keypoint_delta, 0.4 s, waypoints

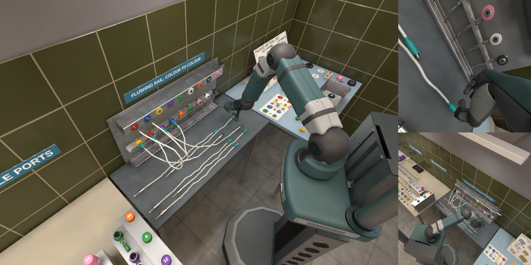R 209 930 972, 25 93 29, -73 -2 69, 7, tips 18 31 107, 18 63 108, 6 43 74. Base. Camera 983, 1 75 66, 100 -1 0

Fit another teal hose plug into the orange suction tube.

R511523504516489519506490522t500500500i500500500m500500500 B500500500
